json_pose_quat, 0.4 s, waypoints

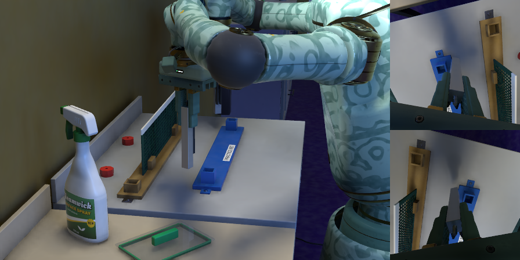R 461 -169 152, 0 -1 -100, -90 -43 0, 17. L 462 235 151, 0 0 -100, 90 -43 0, 17. Base. Camera 211 1468 538, 18 -93 -31, -98 -19 0
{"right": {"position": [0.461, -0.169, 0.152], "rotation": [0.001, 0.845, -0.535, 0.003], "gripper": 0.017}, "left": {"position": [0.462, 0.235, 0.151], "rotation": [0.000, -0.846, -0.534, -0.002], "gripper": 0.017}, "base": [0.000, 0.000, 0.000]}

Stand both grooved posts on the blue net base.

{"right": {"position": [0.423, -0.150, 0.150], "rotation": [0.001, 0.715, -0.699, 0.000], "gripper": 0.011}, "left": {"position": [0.422, 0.216, 0.150], "rotation": [0.001, -0.716, -0.698, 0.001], "gripper": 0.011}}
